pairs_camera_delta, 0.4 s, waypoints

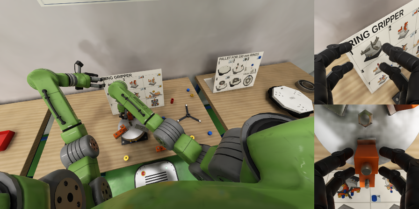R -182 70 707, 1 56 83, -98 18 -12, 39, tips 18 -28 146, 18 28 146, -18 28 146, -18 -27 146. L -346 -147 631, 33 -21 92, 90 36 -24, 45, tips 18 31 147, 18 -31 147, -18 -31 147, -18 31 147. Base. Camera 742, 0 -56 -83

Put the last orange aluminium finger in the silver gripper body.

R: position x=+1 y=-9 z=-13 grip=+2 thumb thumb_x=+0 thumb_y=-2 thumb_z=+1 index index_x=+0 index_y=+1 index_z=+1 middle middle_x=+0 middle_y=+1 middle_z=+1 ring ring_x=+0 ring_y=-1 ring_z=+1 | L: position x=+0 y=+0 z=+0 rotation rx=+0.0 ry=-0.1 rz=+0.0 grip=+1 thumb thumb_x=+0 thumb_y=+1 thumb_z=+0 index index_x=+0 index_y=+0 index_z=+0 middle middle_x=+0 middle_y=+0 middle_z=+0 ring ring_x=+0 ring_y=+0 ring_z=+0 | base forward=+0 left=+0 turn_left=+0.0
